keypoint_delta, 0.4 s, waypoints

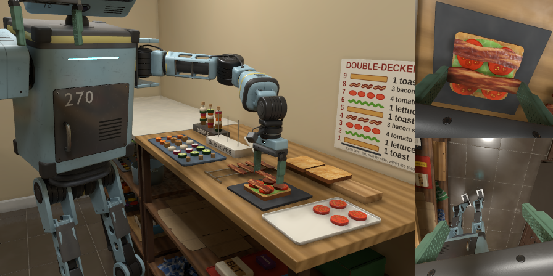R -328 -10 782, 0 100 0, -68 0 -73, 110. L 187 391 1046, -1 100 0, -48 0 88, 101. Base. Camera 457, 0 25 97, 100 0 0

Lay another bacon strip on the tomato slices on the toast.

R500500500 L499509500505501495502498503 B500500500
